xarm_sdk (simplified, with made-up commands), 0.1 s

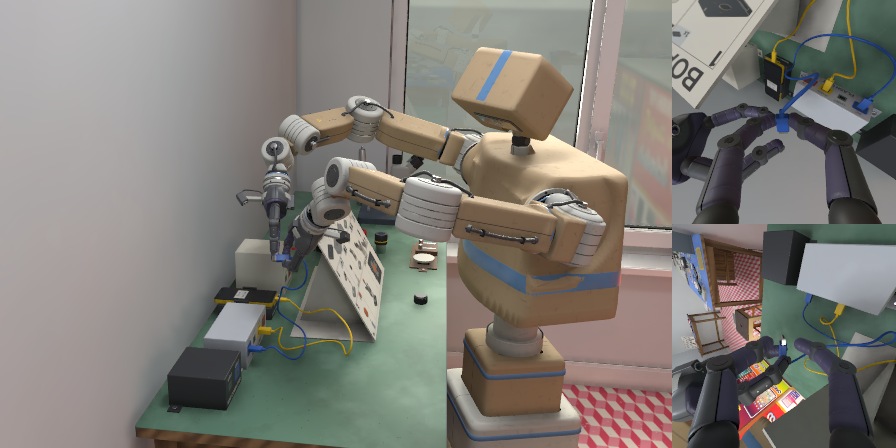R 541 -34 218, 8 71 -70, -7 -70 -71, 24, tips 0 -21 146, 0 20 146. L 516 -14 210, 32 -61 -73, 7 78 -62, 8, tips 0 11 145, 0 -14 146. Base. Camera 604 1427 785, -12 -94 -33, -99 13 1
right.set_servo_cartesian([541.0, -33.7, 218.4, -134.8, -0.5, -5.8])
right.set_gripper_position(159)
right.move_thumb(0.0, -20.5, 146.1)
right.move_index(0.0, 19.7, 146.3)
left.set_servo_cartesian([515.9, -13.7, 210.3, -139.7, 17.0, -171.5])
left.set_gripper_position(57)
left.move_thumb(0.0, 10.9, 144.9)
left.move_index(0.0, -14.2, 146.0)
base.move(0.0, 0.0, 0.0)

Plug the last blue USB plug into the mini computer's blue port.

right.set_servo_cartesian([546.9, -52.4, 236.0, -135.0, -0.9, -6.8])
right.set_gripper_position(162)
right.move_thumb(0.0, -20.9, 145.9)
right.move_index(0.0, 19.5, 146.4)
left.set_servo_cartesian([514.7, -8.5, 207.7, -140.8, 17.2, -171.8])
left.set_gripper_position(0)
left.move_thumb(0.0, -21.7, 122.5)
left.move_index(0.0, 33.9, 109.0)
